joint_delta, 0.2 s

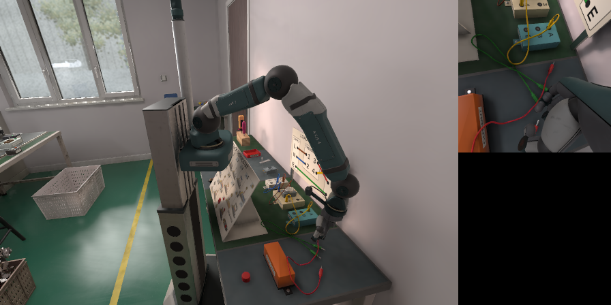R joints 30 58 91 40 -83, 450 -265 902, -46 -42 -78, 41 68 -61, 14, tips 17 27 107, 17 67 107, 6 44 74. Torso joints 782. Base. Camera 234 -839 1491, -10 91 -40, 100 9 -4

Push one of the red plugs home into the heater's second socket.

R492474557397654500t500499499i500500500m500500500 B500500500
